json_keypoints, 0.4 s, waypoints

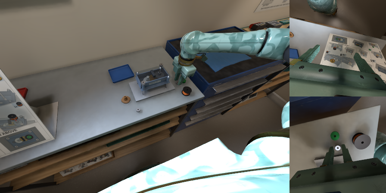R 482 -341 846, 0 0 -100, -100 -3 0, 25. L 402 337 1106, 0 -1 -100, 1 100 -1, 110. Base. Head -21 55. Camera 168 -26 1279, 53 -20 -82, -36 -93 0
{"right": {"points": [481.4, -341.1, 966.2, 504.2, -340.5, 846.2, 459.0, -341.8, 846.2]}, "left": {"points": [401.9, 337.7, 1225.6, 402.6, 401.7, 1105.1, 401.4, 271.7, 1106.2]}, "base": [0.0, 0.0, 0.000], "head": [-0.367, 0.963]}

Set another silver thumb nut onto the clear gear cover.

{"right": {"points": [482.1, -341.4, 953.5, 504.9, -340.9, 833.6, 459.7, -342.0, 833.5]}, "base": [0.1, 0.1, 0.000]}
